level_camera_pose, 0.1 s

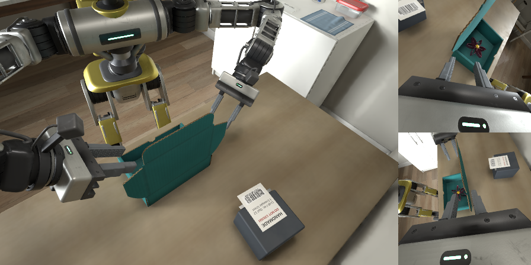R -118 383 236, 60 64 48, 62 0 -78, 32. L 85 505 448, -46 68 -57, -87 -21 45, 44. Base. Camera 642, 4 78 62, 100 -6 0
R471596309560564548562500422032 L521626362454568443413479545044 B500500500

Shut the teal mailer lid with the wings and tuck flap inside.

L530623358442557442423486563040
